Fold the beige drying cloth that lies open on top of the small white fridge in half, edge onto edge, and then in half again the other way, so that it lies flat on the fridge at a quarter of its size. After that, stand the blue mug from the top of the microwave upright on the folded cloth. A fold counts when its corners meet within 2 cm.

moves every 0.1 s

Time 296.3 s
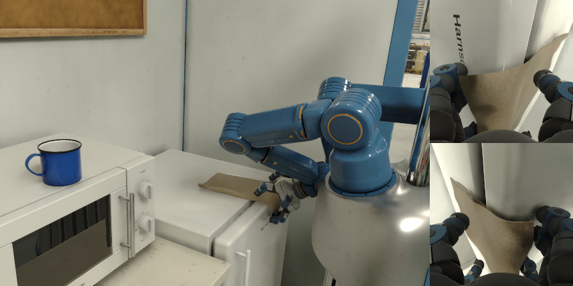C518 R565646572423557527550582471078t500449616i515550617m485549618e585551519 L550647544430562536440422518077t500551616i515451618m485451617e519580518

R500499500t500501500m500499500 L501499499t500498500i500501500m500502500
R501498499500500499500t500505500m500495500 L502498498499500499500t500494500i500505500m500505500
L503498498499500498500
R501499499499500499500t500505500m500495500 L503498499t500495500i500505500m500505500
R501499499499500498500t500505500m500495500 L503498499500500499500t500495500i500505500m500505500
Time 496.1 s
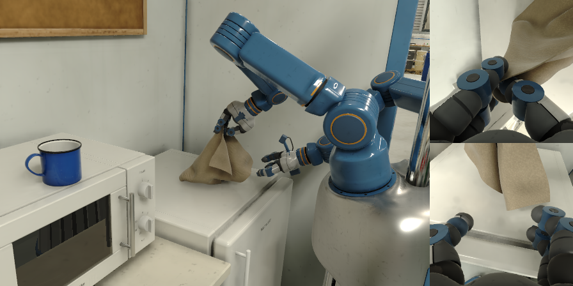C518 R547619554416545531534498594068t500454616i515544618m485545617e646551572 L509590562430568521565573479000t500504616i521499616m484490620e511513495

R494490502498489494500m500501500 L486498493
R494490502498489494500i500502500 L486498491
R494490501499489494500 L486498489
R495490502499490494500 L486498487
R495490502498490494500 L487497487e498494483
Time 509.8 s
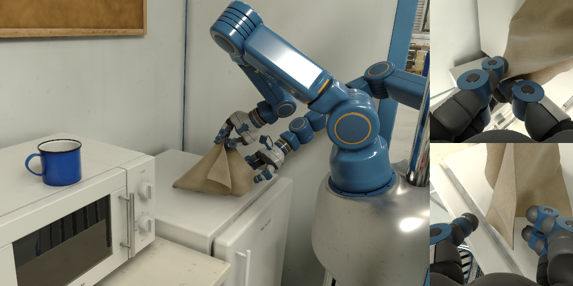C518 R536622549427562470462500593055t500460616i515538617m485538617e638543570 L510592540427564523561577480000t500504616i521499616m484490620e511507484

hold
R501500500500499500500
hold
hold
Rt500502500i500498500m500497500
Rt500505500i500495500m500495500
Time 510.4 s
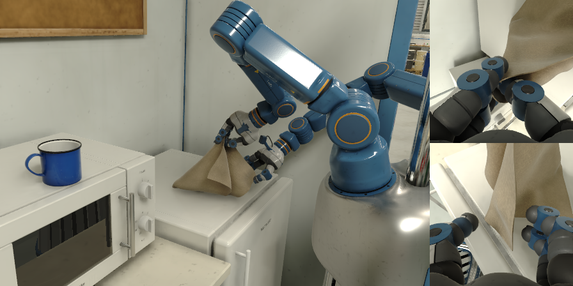C518 R536622549428562470461500592055t500461616i515538617m485538617e638544570 L510592540427564523561577480000t500504616i521499616m484490620e511507484

hold
Rt500505500i500495500m500495500
Rt500504500i500496500m500495500
Rt500504500i500496500m500495500
Rt500504500i500496500m500495500
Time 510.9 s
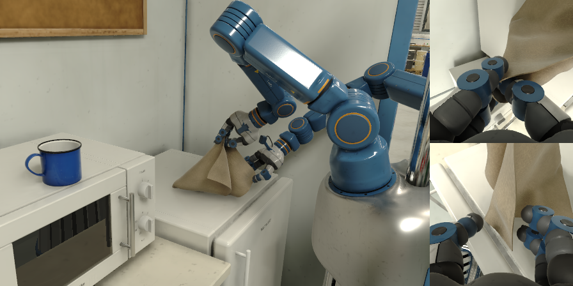C518 R536622549428562469461500592042t500467616i515532617m485531617e638544570 L510592540427564523561577480000t500504616i521499616m484490620e511507484

Rt500504500i500496500m500495500
Rt500504500i500496500m500495500
Rt500504500i500496500m500495500
Rt500504500i500496500m500495500
Rt500504500i500496500m500495500
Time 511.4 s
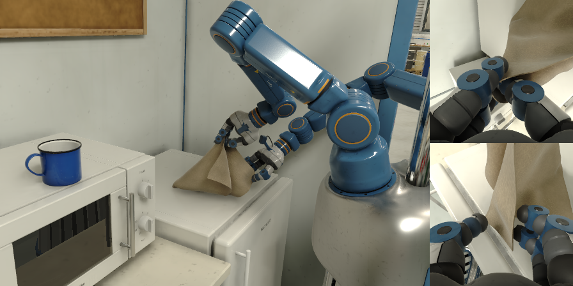C518 R536622549428562469461500592031t500472616i515527617m485525617e638544570 L510592540427564523561577480000t500504616i521499616m484490620e511507484

Rt500504500i500495500m500495500
Rt500504500i500495500m500495500
Rt500504500i500495500m500495500
Rt500504500i500495500m500495500
Rt500504500i500495500m500494500
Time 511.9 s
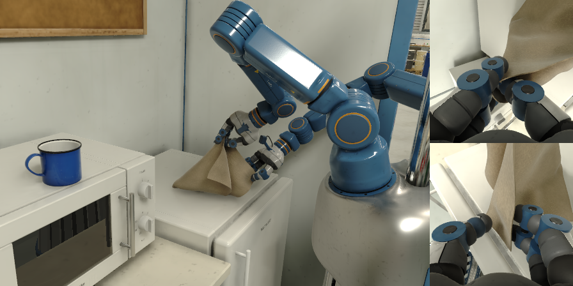C518 R536622549428562469461500592019t500478616i515521617m485519618e638544570 L510592540427564523561577480000t500504616i521499616m484490620e511507484

Rt500505500i500495500m500494500
Rt500505500i500495500m500493502
Rt500505500i500495500m500493502
Rt500505500i500493502m500492500
Rt500505500i500493502
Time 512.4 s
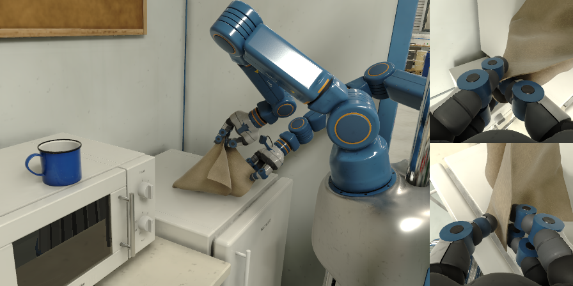C518 R536622549428562469461500592007t500484616i515515619m485512621e638544570 L510592540427564523561577480000t500504616i521499616m484490620e511507484

Rt500505500i500492500
Rt500505500m500496499
Rt500505500i500494498
Rt500506500
hold
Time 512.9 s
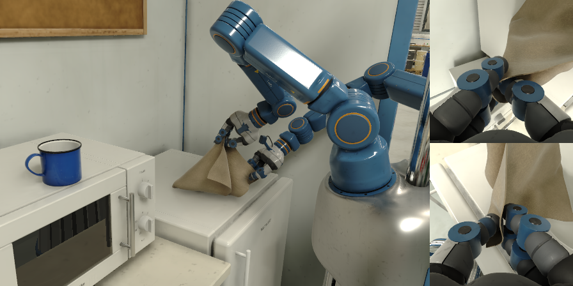C518 R536622549428562469461500592000t500489617i515509620m484507619e638544570 L510592540427564523561577480000t500504616i521499616m484490620e511507484

Rt500501499m501497499
hold
Ri501500500m501498499
Ri500501500
hold
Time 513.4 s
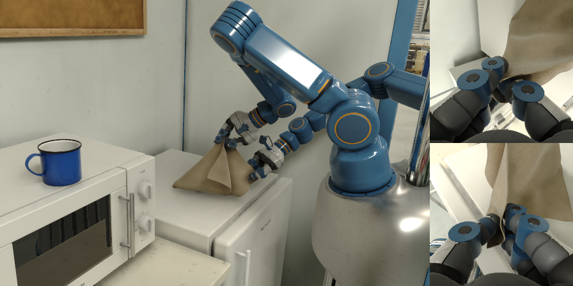C518 R536622549428562469461500592000t500489617i515509620m484506619e638544570 L510592540427564523561577480000t500504616i521499616m484490620e511507484

hold
Rt500504498i500498500m501502501
Rt500510494i500493497m501496498
Rt500515490i500487493m501491495
Rt500515489i500486492m501488493
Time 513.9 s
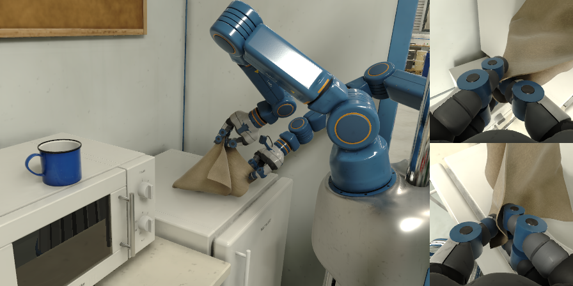C518 R536622549428562469461500592000t500491616i516507619m483506619e638544570 L510592540427564523561577480000t500504616i521499616m484490620e511507484

hold
Rt500517489i500486492m502487492
hold
Rm503489493
hold
Rt500516489
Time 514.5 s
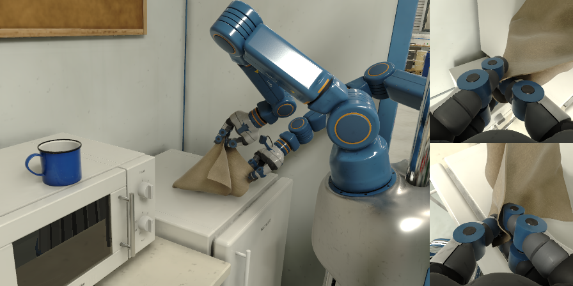C518 R536622549428562469461500592000t500493616i516508619m481503617e638544570 L510592540427564523561577480000t500504616i521499616m484490620e511507484

R500498500 L500499498501500499500
R500496501501500500500i499484491 L500499497501500497500
R501493501502499499500t500516488 L499499496502501495500
R501490502502498499500m504489493 L498498495503502493500
R501486504503497499500 L498497493504502490500e507484472
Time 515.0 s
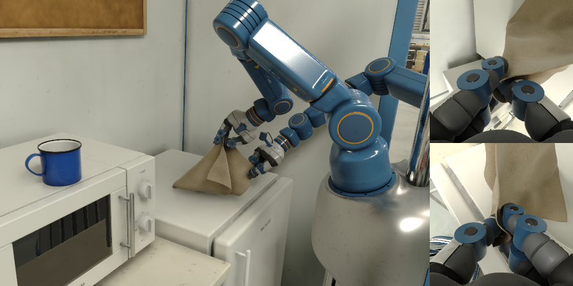C518 R536619550429563470459498591000t500494616i516508620m481503617e638540569 L509591538433570527568572482000t500504616i521499616m484490620e512503478

R501482505504497498500 L499497491505502488500
R502479505504496497500 L498496491506502486500
R502477505504496497500 L498495491506502485500
R501475505504496497500 L499495492506503484500
R501475505504496497500 L500495493507503484500e529476478
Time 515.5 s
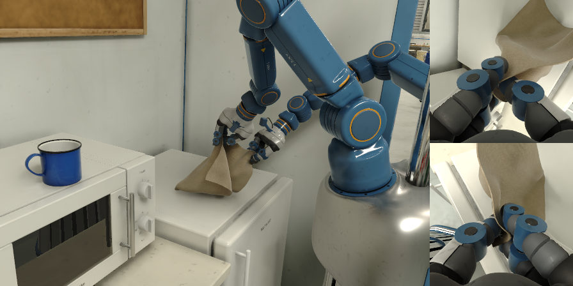C518 R537608552434568470453494588000t500494616i516508620m481503617e637527566 L509589534453580537582555487000t500504616i521499616m484490620e524490462

R501474504505496497500 L500494494507503484500e528480485
R500473503505496498500 L500495495506503484500
R500473502504496498500 L500495496506503484500
R500473501504496497500 L500494498507502484500
R500471500508495496500 L500494500506501487500
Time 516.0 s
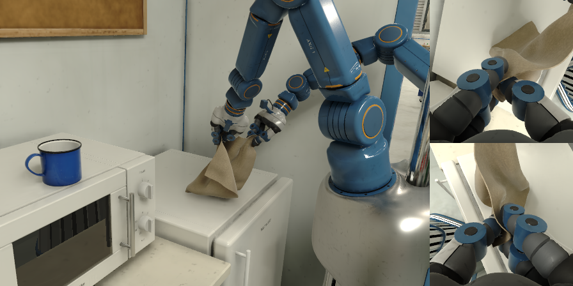C518 R537593554439574471446489584000t500494616i516508620m481503617e636514560 L508586532479584549595531488000t500504616i521499616m484490620e538480460

R500470500511494495500 L501493500504500491500
R499469499511493495500 L502492500504500492500
R499468499511493495500t500516488 L503493500503500492500
R499467500512494495500 L503493501503500492500
R499467499512493495500 L503492501503500492500
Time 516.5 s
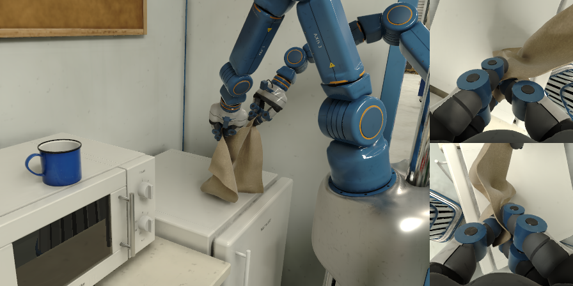C518 R536574554450585483434475571000t500494616i516508620m481503617e633499548 L509582532494582556598514490000t500504616i521499616m483490620e543477463

R498465498512493495500 L504491502503499492500
R498465499512494494500 L505491503503499492500
R498466499511494495500 L505491503503500492500
R498469499510494496500 L504492502503500493500
R498474499508496496500 L504493503502500495500
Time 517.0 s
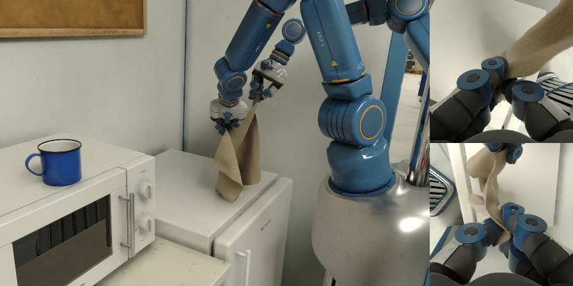C518 R535556553458591496424468557000t500494616i516508620m481503617e631491537 L512578534504579561600501492000t500504616i521499616m483490620e545476465

R499480499506497497500 L504495503502500496500
R499487500504497498500 L503496502502500497500
R499491500503498499500 L501498501501500498500
hold
L501499500
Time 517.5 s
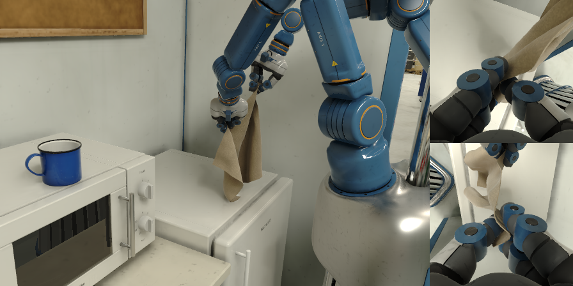C518 R535551553460592500422466552000t500494616i516508620m481503617e630489534 L513576535507578563600497492000t500504616i521499616m483490620e545476465

hold
hold
hold
hold
Lt500494495i494500500m501509495
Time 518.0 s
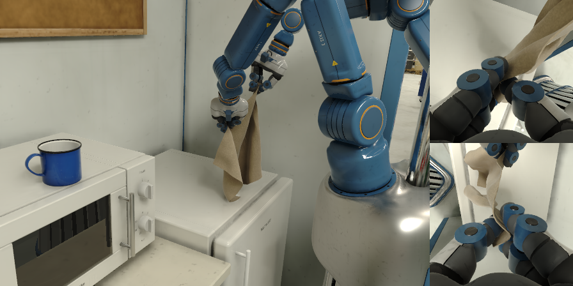C518 R535551553460592500422466552000t500494616i516508620m481503617e630489534 L513576535507578562600497492000t500504616i521499616m483490621e546476465

L500500500t500510501i494482505m501491500
Lt500527502i494464504m501473498
Lt500536501i494463500m501470497
Lt500530499i497470497m501474497
Lt500517498i499483497
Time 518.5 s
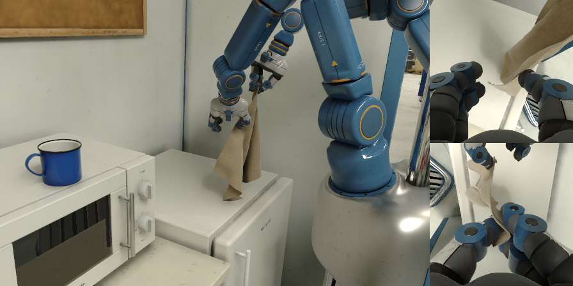C518 R535551553460592500422466552000t500494616i516508620m481503617e630489534 L513576535507578562600497492042t500532618i515468619m484467619e545476465

Lt500510498
hold
Lt500503500
hold
hold
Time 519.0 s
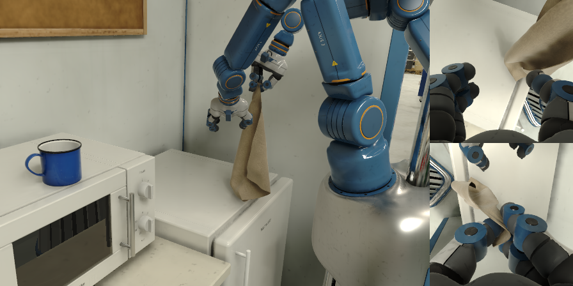C518 R535551553460592500422466552000t500494616i516508620m481503617e630489534 L513576535507578562600497492060t500542616i515460617m485459617e545476465

hold
hold
hold
R500499500 L500500498
R501498500501500499500 L499500496
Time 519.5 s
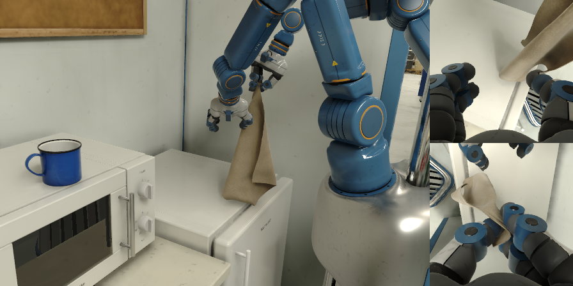C518 R535551553460592500422466552000t500494616i516508620m481503617e630489534 L513576534507578562600497492060t500542616i515460617m485459617e545476465

R501498501502500499500 L498499494
R500497502502500499500 L497499491
R501496502503500498500 L496500488
R502496503504500498500 L494501485
R501495503504500497500 L494501484
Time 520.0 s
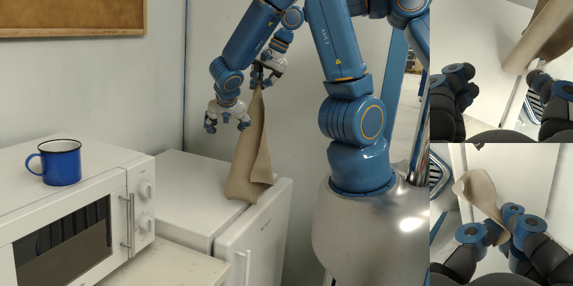C518 R535549555463593505421466550000t500494616i516508620m481503617e630488532 L510576528507578563600497492060t500542616i515460617m485459617e547475466

R501494504504500497500 L494501485
R501495504505500497500 L495502486
R502495504505500497500 L496502488
R502494504505500497500 L496502490501500500500
R501494504504500498500 L496503493503501499500
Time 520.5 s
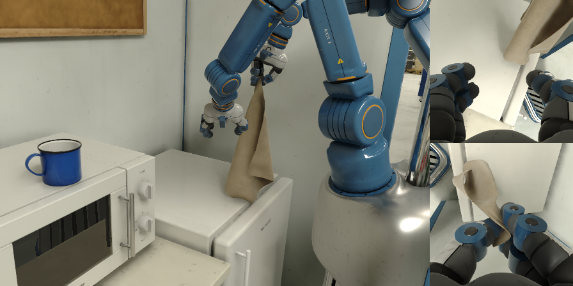C518 R536546557468594513419466547000t500494616i516508620m481503617e628488530 L508577522507577563600498492060t500542616i515460617m485459617e547475465

R501495503504500498500 L497505494506502499500
R501495504505500497500 L497508494508502499500
R501494504505500497500 L497511495508502499500
R501495503505500497500 L497514495508502499500
R502495503505501497500 L498516495509502499500
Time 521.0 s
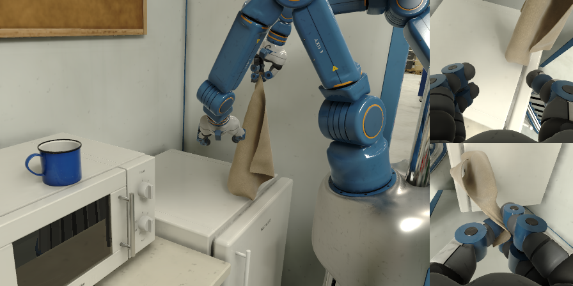C518 R536543559473594522417466544000t500494616i516508620m481503617e626487527 L507584519511567574599497487060t500542616i515460617m485459617e537481456

R502495504505501497500 L498518496509502499500
R501495504504500497500 L498521497508502499500
R501495504504500497500 L498523497508503499500
R501495504504500497500 L498523497508503500500
R501495503504500498500 L499522498508502500500
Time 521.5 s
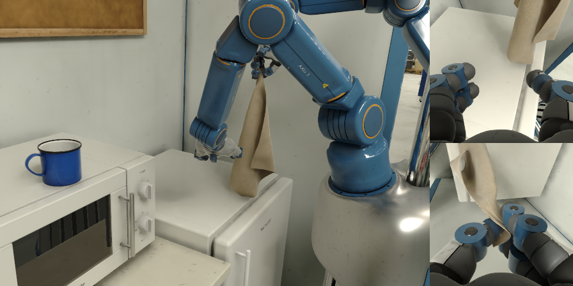C518 R537541561478593530416466542000t500494616i516508620m481503617e624487525 L506596517516554583598499482060t500542616i515460617m485459617e521497442

R501496503504500498500 L500520499507501499500
R501497503503500498500 L500516499505501499500
R501498502502500499500 L500512499503501500500
R501498501501500499500 L500508500502501500500
hold
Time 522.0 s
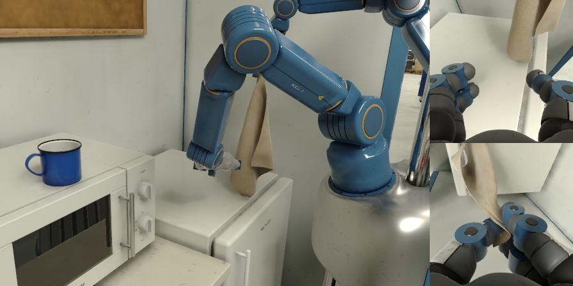C518 R537539563480592534415467540000t500494616i516508620m481503617e623487524 L506603517518547587598500480060t500542616i515460617m485459617e514510436

hold
hold
hold
hold
hold
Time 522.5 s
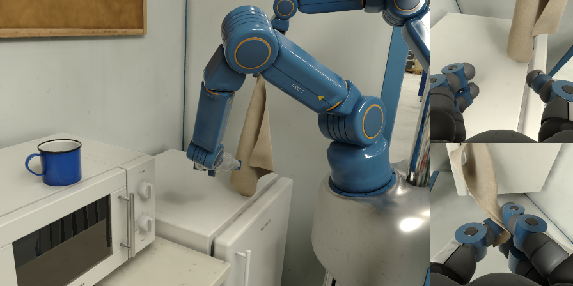C518 R537539563480592534415467540000t500494616i516508620m481503617e623487524 L506603517518547586598500480060t500542616i515460617m485459617e514510436

hold
hold
hold
hold
hold
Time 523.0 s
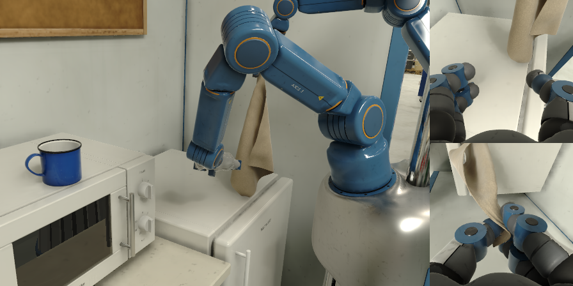C518 R537539563480592534415467540000t500494616i516508620m481503617e623487524 L506603517518547586598500480060t500542616i515460617m485459617e514510436

hold
hold
hold
hold
hold
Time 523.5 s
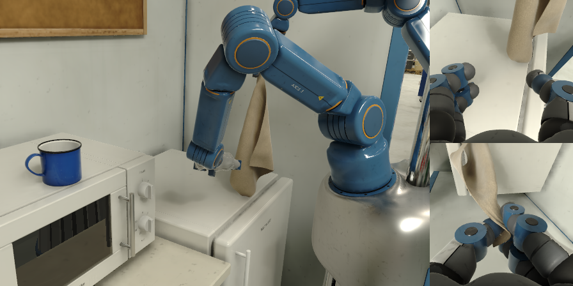C518 R537539563480592534415467540000t500494616i516508620m481503617e623487524 L506603517518547586598500480060t500542616i515460617m485459617e514510436

hold
hold
hold
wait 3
R499500499500499500500
R499500497
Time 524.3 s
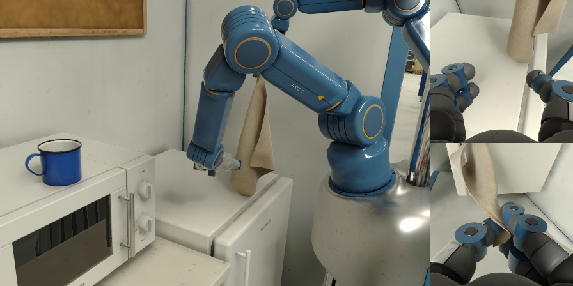C518 R537539562480592533414467540000t500494616i516508620m481503617e623487524 L506603517518547586598500480060t500542616i515460617m485459617e514510436

R497500495500498500500
R496499493499496501500
R494500491499495501500
R494501489499494500500
R493502487498493500500
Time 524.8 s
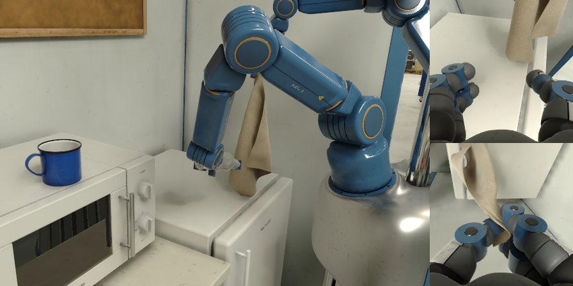C518 R535540558477592531412467534000t500494616i516508620m481503617e623487523 L506603517518547586598500480060t500542616i515460617m485459617e514510436

R492501488498493501500
R492502488498493501500
R493502488498493501500
R494502488499493500500
R494503487499494500500
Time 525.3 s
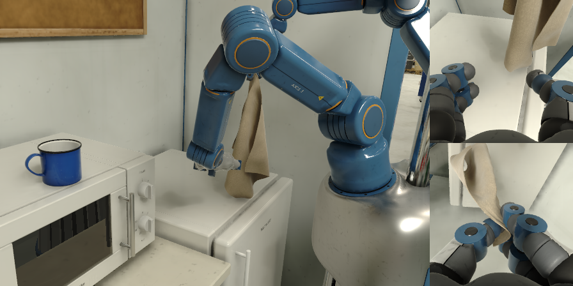C518 R531541552472593524408467523000t500494616i517508620m481503617e622488524 L506603517518547586598500480060t500542616i515460617m485459617e514510436

R493504487498494501500
R493504488498493501500
R494506488498493501500
R495508488498493500500
R495509488498493500500
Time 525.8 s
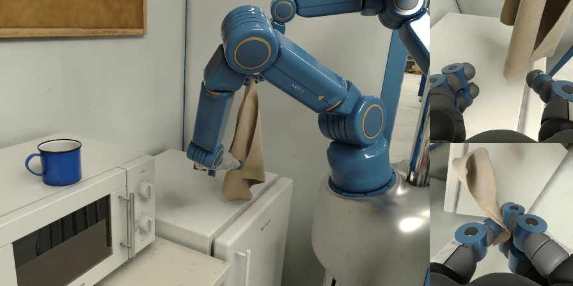C518 R528544545469593517406467512000t500494616i517508620m481503617e621488524 L506603517518547586598500480060t500542616i515460617m485459617e514510436

R494510489499493501500
R495511489499494501500
R495511489498494501500
R496510490498495500500
R497508493499496500500
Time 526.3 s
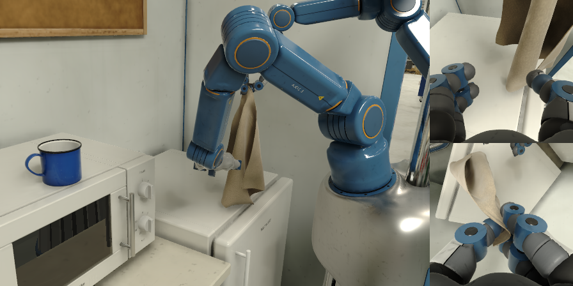C518 R525550539466594511406466502000t500494616i517508619m481503617e620490525 L506603517518547586598500480060t500542616i515460617m485459617e514510436

R498505495500497500500
R499503497500498500500
hold
R500500499
hold
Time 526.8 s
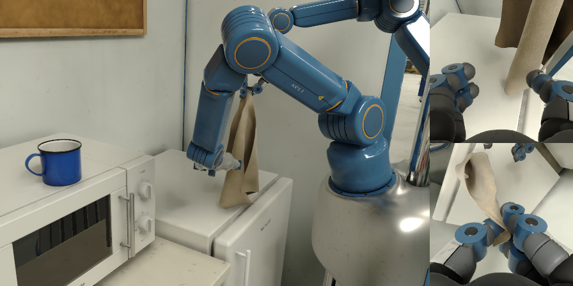C518 R524552537466594509406466499000t500494616i517508619m481503617e619491526 L506603517518547586598500480060t500542616i515460617m485459617e514510436

hold
hold
hold
R500500500
hold
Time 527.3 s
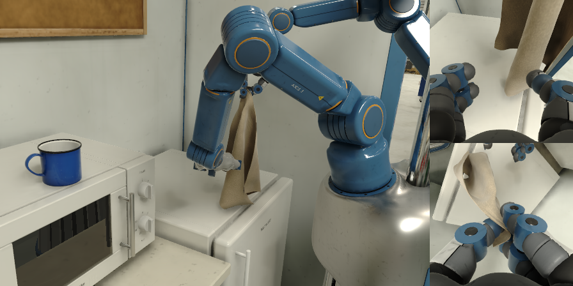C518 R524552537466594509406466499000t500494616i517508619m481503617e619491526 L506603517518547586598500480060t500542616i515460617m485459617e514510436

hold
hold
hold
hold
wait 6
L503501499t500496500i500504500m500504500
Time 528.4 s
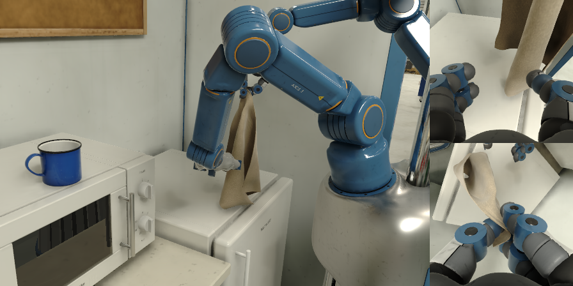C518 R524552537466594509406466499000t500494616i517508619m481503617e619491526 L506603517518547586598500480060t500542616i515460617m485459617e514510436

L506503498t500495500m500505500
L510506496501499500500i500504500
L514509494502499500500t500496499i500504499
L517510492502499500500t500499500i500502500
L518509492502499499500i500501500
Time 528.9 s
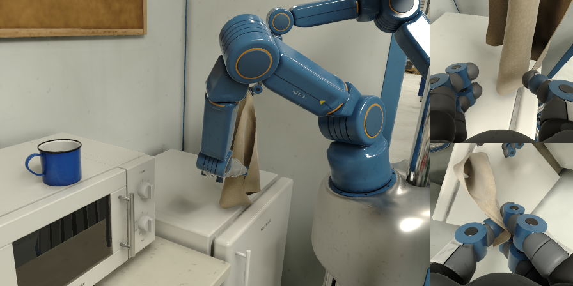C518 R524552537466594509406466499000t500494616i517508619m481503617e619491526 L512607515517545588598500481050t500537616i515465617m485464617e514514431

L517510493
L517510493501500500500
L518510493502499500500e498511493
L517510492e497509498
L517510493501500499500e496509500
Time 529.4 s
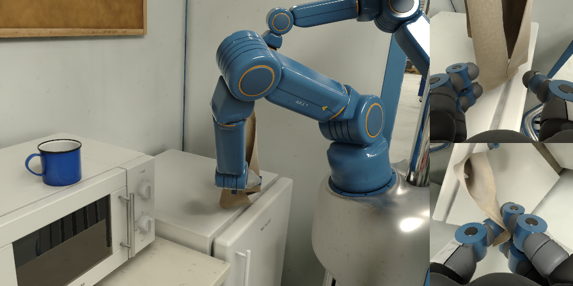C518 R524552537466594509406466499000t500494616i517508619m481503617e619490526 L521612511515542589599500483051t500537616i515465617m485464617e513521426

L516509494502500499500e496509500
L512506495e497507501
L507504497500499500500e498503502
hold
hold
